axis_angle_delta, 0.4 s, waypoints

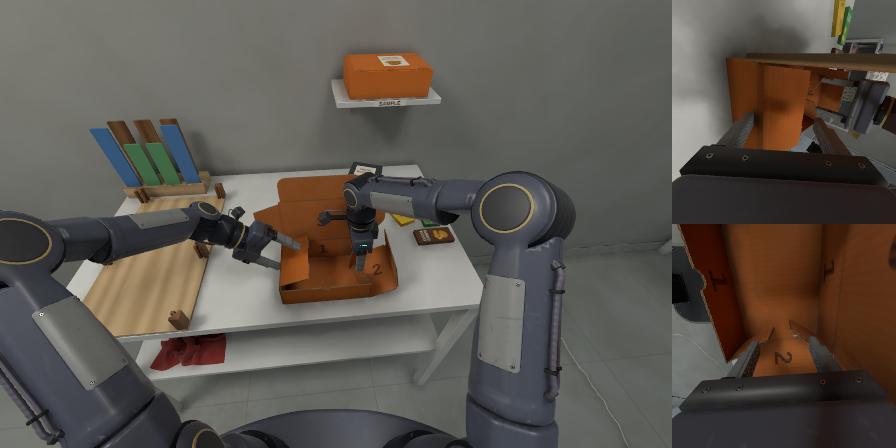R 531 -58 87, 0 0 -100, 99 10 0, 70. L 509 133 111, 7 -76 -65, 6 -64 76, 86. Base. Head 0 45. Camera 54 1 689, 70 0 -71, 0 -100 0

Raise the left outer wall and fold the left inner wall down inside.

right position: -0.2 0.0 -0.7; rotation: 0.03 0.52 0.86 0.3; gripper: 7.0
left position: 0.5 -0.2 -2.9; rotation: 0.98 -0.11 0.18 11.2; gripper: 7.6
base: 0.0 0.0 0.0
head: 0.1 0.0
